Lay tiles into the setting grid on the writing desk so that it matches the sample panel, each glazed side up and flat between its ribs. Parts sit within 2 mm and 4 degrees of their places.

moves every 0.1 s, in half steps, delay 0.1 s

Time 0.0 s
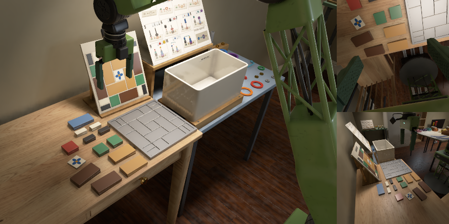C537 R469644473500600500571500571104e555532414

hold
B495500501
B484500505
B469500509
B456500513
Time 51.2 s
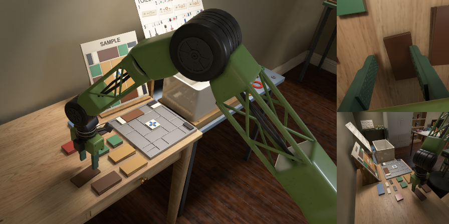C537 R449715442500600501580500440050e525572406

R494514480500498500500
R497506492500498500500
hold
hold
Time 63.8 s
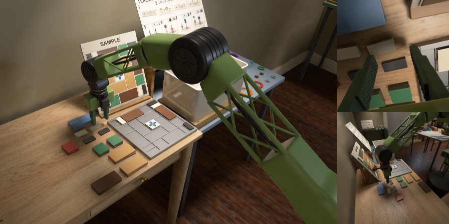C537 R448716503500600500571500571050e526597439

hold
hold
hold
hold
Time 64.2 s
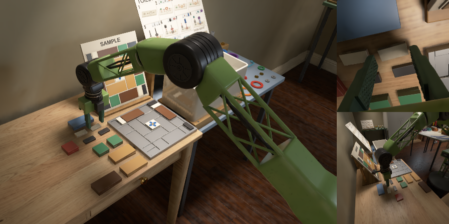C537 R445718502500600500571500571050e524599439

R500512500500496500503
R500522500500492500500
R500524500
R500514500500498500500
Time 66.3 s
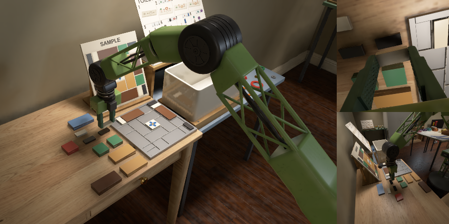C537 R460711494499600501568500573045e534582434

R619502444
R617504445499502498500
R609512451499502498500
R594518456
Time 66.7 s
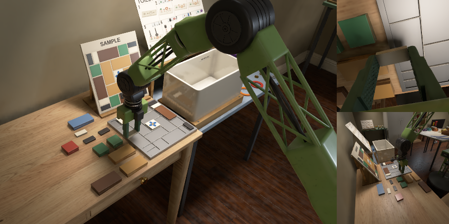C537 R486711483499600501570500572045e548566429

R562520470499502498500
R533518485
R512510497
R504504499
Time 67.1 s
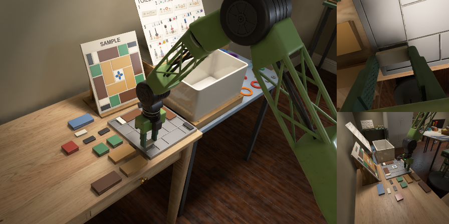C537 R500715476500600500571500571045e553561428

hold
R500500500
R500500500
R499510498
R499520498
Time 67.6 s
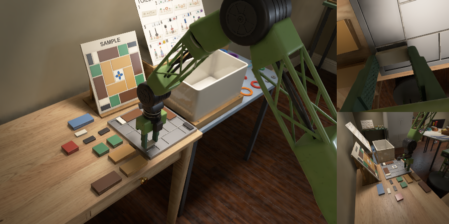C537 R501715476500600500571500571045e553561428

R498520501
R500512500
hold
R500502500
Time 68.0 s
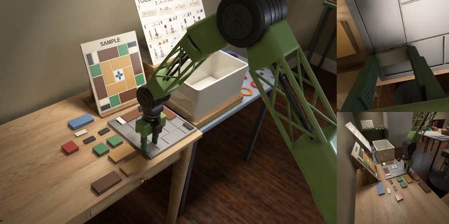C537 R501719476500600500571500571045e552563429

hold
hold
R500500500500500500510
R500500500500500500505
hold
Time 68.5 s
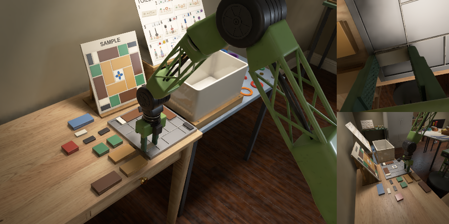C537 R501719476500600500571500571045e552563429

hold
R500492500
R500476500
R488468501
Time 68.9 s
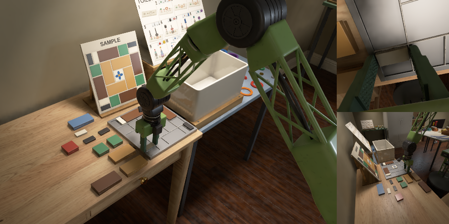C537 R501719476500600500571500571050e552563429

R467474505
R435484507
R402490513500498500500
R381494513
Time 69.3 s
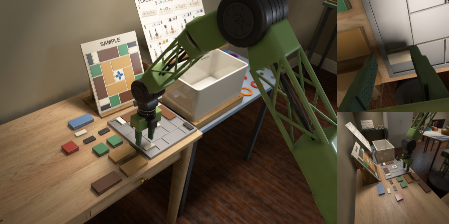C537 R494713477500600500571500571050e550562427

R376500516500498500500
R375502514
R376506516501498502500
R384510513501498502500
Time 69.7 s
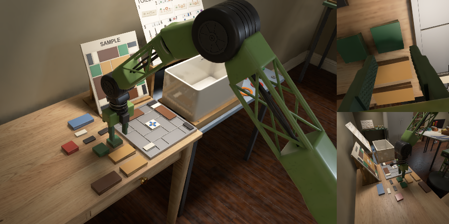C537 R468712480501600500570500572050e537574427

R395518513
R417524510
R451524506
R478516503501498502500
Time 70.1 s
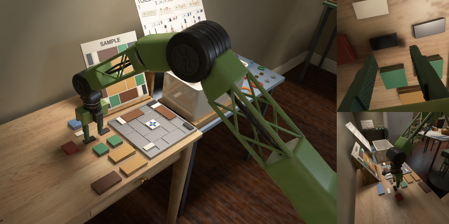C537 R445716482501600500569500572050e524589428

hold
hold
hold
hold
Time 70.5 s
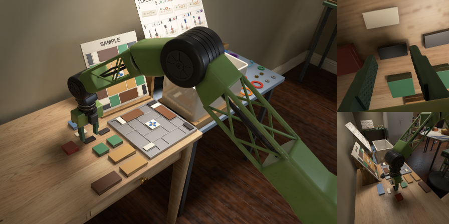C537 R442718483500600500568500573050e522591428

hold
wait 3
R498512501500506500503
R498522501500512500500
R498522501
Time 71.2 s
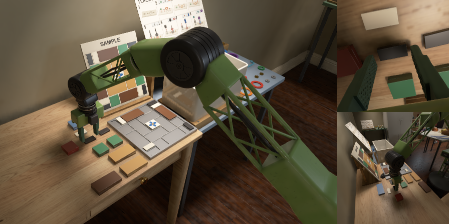C537 R442719483500600500571500571053e522592428

R500514500498504501500
hold
R501504502500500500500
hold
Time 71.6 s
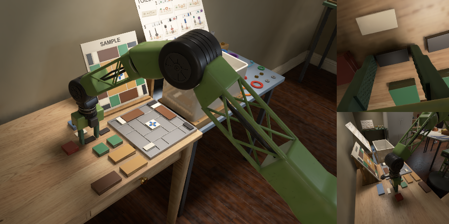C537 R442722483500600500573500569053e521594429

R500500500
R500500500500500500483
hold
hold
hold
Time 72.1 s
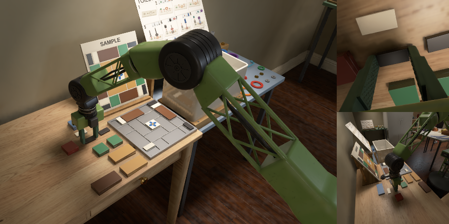C537 R442722483500600500573500569046e521594429

R500496500
R500482500
R501464502500498500500
R508454509500482500500
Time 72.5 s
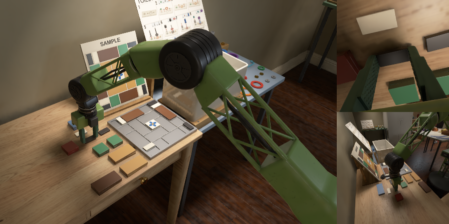C537 R442721483500600500573500569045e522593429

R517456518500464500500
R528468527500446500500
R535482534500434500500
R538490539500428500500
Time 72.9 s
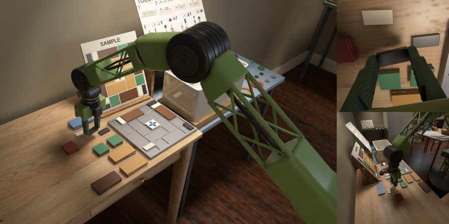C537 R446712486500600500553500584045e526588429

R538494539500426500500
R538498539500424500500
R537502540500424500500
R536502539500426500500
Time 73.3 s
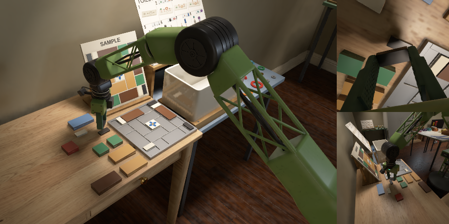C537 R454711495500600500501500600045e531586434

R538504539502426499500
R538512539502424499500
R535518534500432500500
R524520525500454500500
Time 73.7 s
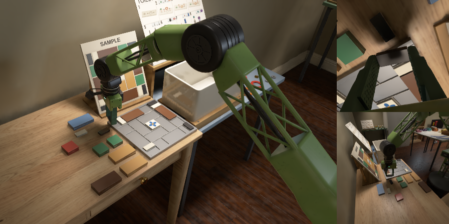C537 R462712503500600500447500585045e535586439

R512516511500476500500
R502508503
R501504502500498500500
R500500500
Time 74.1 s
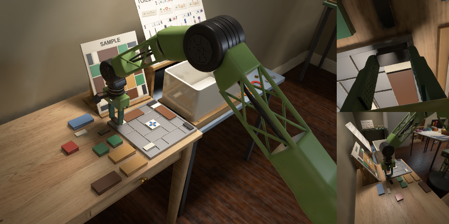C537 R465715507500600500430500571045e536588442

hold
R500502500
R500512500
R500520500
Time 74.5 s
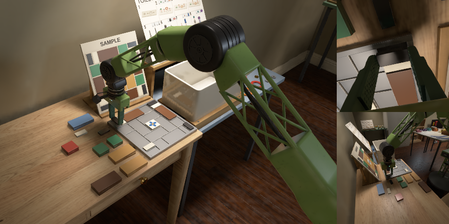C537 R465715507500600500429500571045e536588442

R500518500
R500510500
R500504500
hold
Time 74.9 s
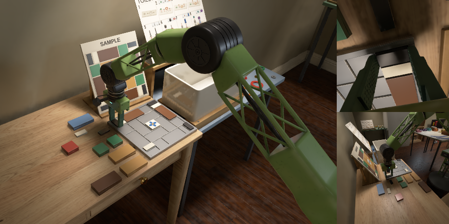C537 R465719507500600500429500571045e536590443

hold
R500500500500500500510
R500500500500500500505
hold
hold
